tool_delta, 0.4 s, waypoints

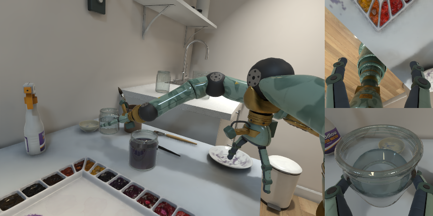R -177 266 650, -86 41 31, 34 1 94, 67, tips 0 -38 97, 0 41 97. L 178 194 298, 0 100 0, -27 0 96, 83, tips 0 50 96, 0 -49 97. Camera 1124, 3 28 96, 100 -9 0

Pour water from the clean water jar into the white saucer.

R485527431470490515485t500540490i500442476 L500500500500500500500
